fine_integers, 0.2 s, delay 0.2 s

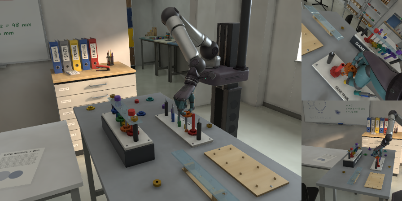R 454 358 100, -3 10 -99, 96 28 0, 12, tips 17 28 107, 18 65 108, 7 45 62, -10 43 56, -22 42 51. Base. Camera 1013 1205 532, -39 -86 -34, -91 42 -4
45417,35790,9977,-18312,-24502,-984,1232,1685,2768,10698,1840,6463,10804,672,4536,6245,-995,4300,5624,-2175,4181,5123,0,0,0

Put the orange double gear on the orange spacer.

45355,35754,8751,-18313,-24502,-996,0,1646,3195,10548,1938,5782,10449,670,4498,6266,-1018,4249,5579,-2123,4146,5161,1,-5,-1
